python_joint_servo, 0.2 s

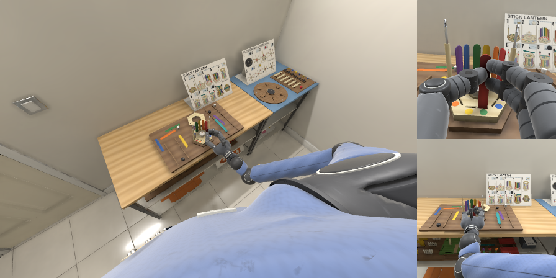R joints 19 54 -85 112 61 -9 128, 655 -227 122, 96 28 -1, 28 -96 0, 0, tips 0 -10 176, 15 9 178, -15 9 177. Torso joints 859. Base. Head -20 55. Camera 121 -32 883, 54 -19 -82, -34 -94 0
arm.servo_j([0.339, 0.949, -1.478, 1.950, 1.056, -0.151, 2.226])
arm.gripper.move(0.000)
arm.move_thumb(0.000, -0.010, 0.176)
arm.move_index(0.015, 0.009, 0.178)
arm.move_middle(-0.015, 0.009, 0.177)
torso.move(0.859)
base.move(0.000, 0.000, 0.000)
head.move(-0.346, 0.962)

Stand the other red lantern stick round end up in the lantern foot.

arm.gripper.move(0.012)
arm.move_thumb(0.000, -0.018, 0.176)
arm.move_index(0.015, 0.017, 0.178)
arm.move_middle(-0.015, 0.017, 0.178)
head.move(-0.344, 0.961)
